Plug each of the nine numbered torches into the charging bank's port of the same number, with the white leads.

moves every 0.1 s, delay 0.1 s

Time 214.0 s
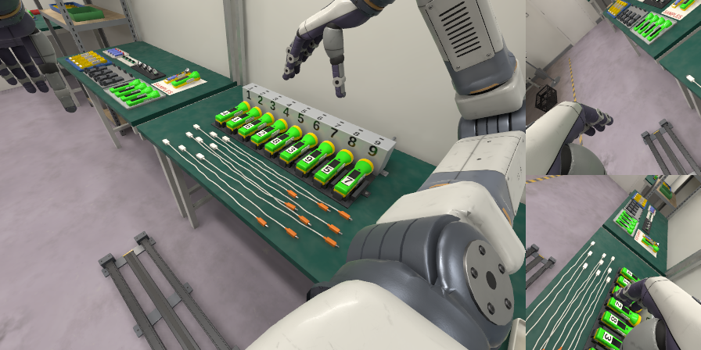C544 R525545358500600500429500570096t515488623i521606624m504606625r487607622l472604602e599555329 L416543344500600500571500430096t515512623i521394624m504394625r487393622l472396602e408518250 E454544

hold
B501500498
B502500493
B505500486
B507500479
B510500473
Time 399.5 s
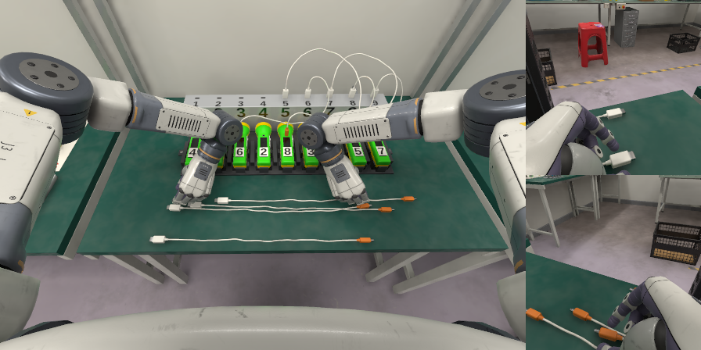C555 R568638330560580508513500401010t515529625i515565625m507543574r490540566l478539560e587557314 L444637330438578503504500600014t515474625i515433626m506456574r490460566l479461560e424553319 E500555

hold
hold
hold
R501501499 L501500499
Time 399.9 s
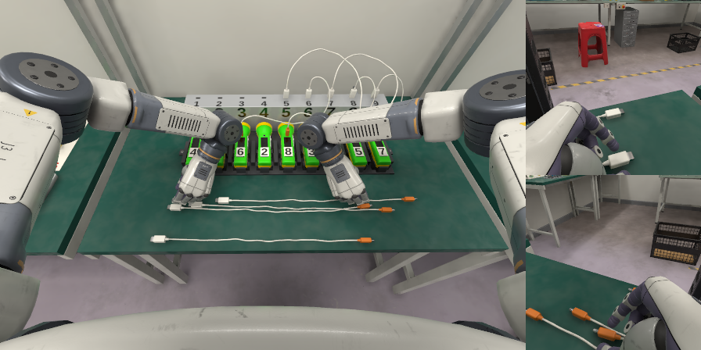C555 R569637330560580508513500401010t515529625i515565625m507543574r490540566l478539560e589557314 L444637330438579503504500600014t515474625i515433626m506456574r490460566l479461560e425553319 E500555

R502504497 L498504497
R503509494 L495509494
R506516491 L493517490
R508522488t500506500i501495500 L492522488t500493500i500506500
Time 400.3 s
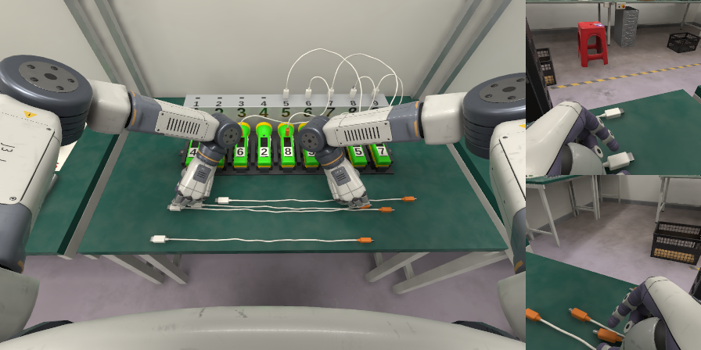C555 R570640328560580508513500401010t515529625i515565625m507543574r490540566l478539560e589558313 L443639329438579503504500600014t515474625i515433626m506456574r490460566l479461560e424554318 E500555

R506521491 L494522490
R502516495t500506500i500495500 L497516496i500506500
R499509500t500506499i500495500 L500509499t500494500i501506500
R500504500t500501499i500495500 Lt500498499i500503499
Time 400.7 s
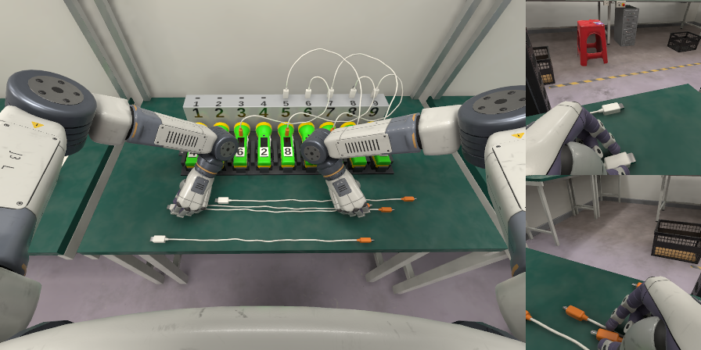C555 R571647325560580508513500401002t515535625i516560626m507544574r490540566l478539560e590562312 L441647326438579503504500600006t515468625i515438626m506456574r490460566l479461560e423559318 E500555

Rt499504499i500497499 Lt500494498i501508498m500500499r500500499
Rt500509497i502492497m500500499r500500499l501500499 L500502501t500489496i502512496m500500497r500500497l501500498
Rt500515496i502488496m500500497r500500497l501500497 Lt500485495i502514495l501500497
Rt500516495i502486495 Lm500500497r500500497
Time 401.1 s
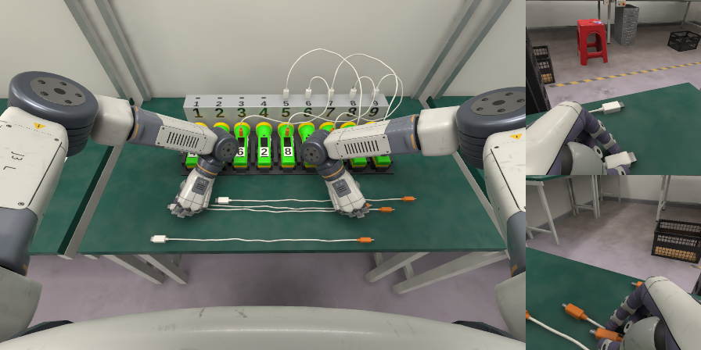C555 R571647325560580508513500401001t516535625i516558625m507544574r490540565l479539559e590563313 L441647326438579503504500600004t516467625i516440626m506456573r490460564l479461558e423560318 E500555

Rm500500497r500500497 L500501500i502514495m500500497r500500497l501500497
Rm500500497r500500497l501500498 Lm500500497
Rm500500497l501500498 Lm500500497r500500497l500500498
R500499500500501501500t501519493i503483493m500500497r500500497l500500498 L500497500t500482494i503518494m500500497r500499497l500500498
R500496500t501520493i503482493m500500497r500500497l500500498 L500492500501499499500t500481493i503519493m500500497l500499498
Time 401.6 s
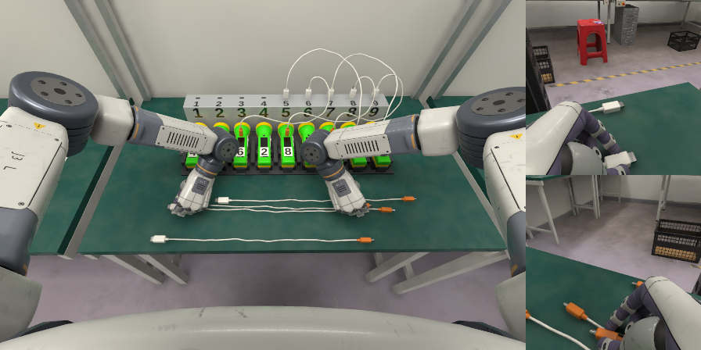C555 R571647325560580508513500401000t516536625i516557626m507544569r490540561l479539556e590562312 L441647326438579503504500600004t516467624i516440626m507456569r490460561l479461555e423560318 E500555

R501488500501502502500m500500497l500500498 L501480501503497497500m500500497r500499497l500499498e488480498
R501479500502503502500t500515495i502487495m500500497r500501497l500501498 L501467502505495494500t502481494m500500497e480471496
R500470501503504504500t500510497i501492497m500500497l500501498e514477496 L505456505508492491500e475464492
R500463503505506506500m500500497 L510452509510489489500m500499497r500499499l500499499e473466490
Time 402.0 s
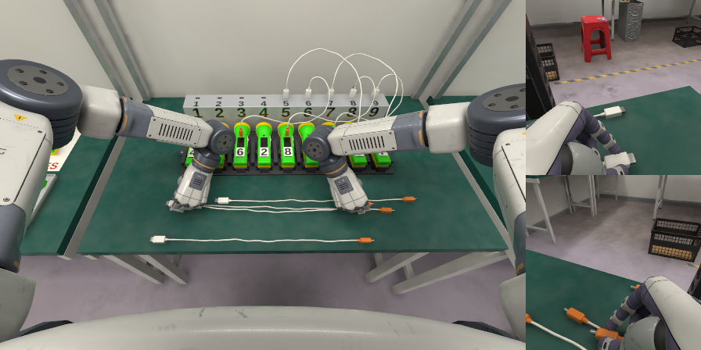C555 R572643325558581508510502401000t515536625i516558626m507544566r490540558l479540553e593560311 L441640326441581504501496600004t514466624i515440626m507456565r490459557l479460552e419553317 E500555

R500458506506508507500m500501498r500501499l500501499 L515451515511488488500e477466489
R500458507507509508500 L517455517511488488500
R500459509508510509500 L520458519511488488500t503481493r499499499l500499499
R500460510508510510500r499502499l500501500 L520459520511487488500
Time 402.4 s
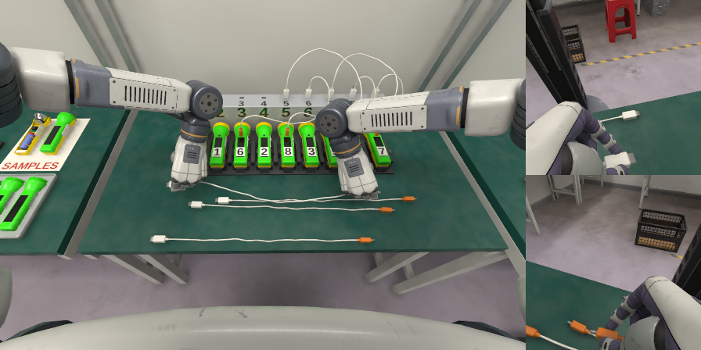C555 R571628327552585509501510401000t515536625i516559626m507545563r490541557l478541551e601549308 L447622331454588508485483597004t514466624i515440626m507455563r490458557l478459552e410540313 E500555

R499461510508511509500 L520459520511487488500e488479490
R498462510508510509500 L520459519512488488500e489479490
R499464511508510509500 L521461519512488487500e491482491
R499467512508510510500 L521465519512488487500e492487492
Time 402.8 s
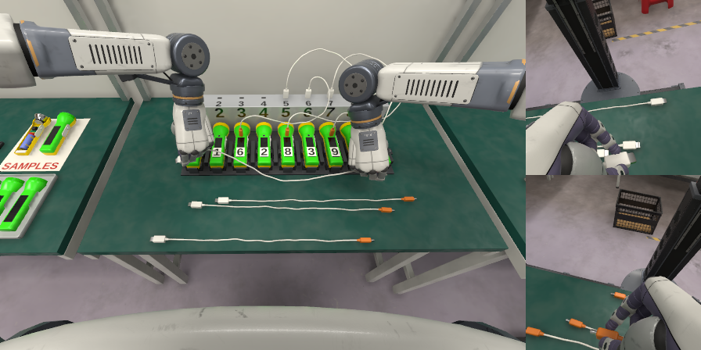C555 R570613331542590512485521403000t515536625i516559626m507545563r490543556l478542551e609541302 L455606339467593515465473590004t515466624i515440626m507455562r490457556l478459551e405533309 E500555

R499471512508510510500 L522469521511488488500e494489493
R499473513508511510500 L524473522511488488500
R499477514508511509500 L525478523512488488500
R499481515508510509500 L526483524512488487500
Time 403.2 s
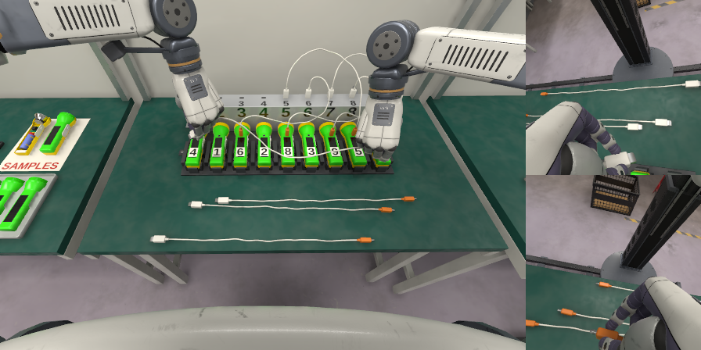C555 R570601336532593518469528409000t515536625i516559626m507545563r490543556l478542551e614537296 L465593347479595525446468578004t515466624i515440626m507455562r490457556l478459551e403528307 E500555

R499486515509510509500 L527487525512488487500
R499489516509510509500 L528492525512488487500e503500502
R499493517509510510500 L529497526512488488500e504502503
R499496518508510510500 L530500527512488488500e506502504
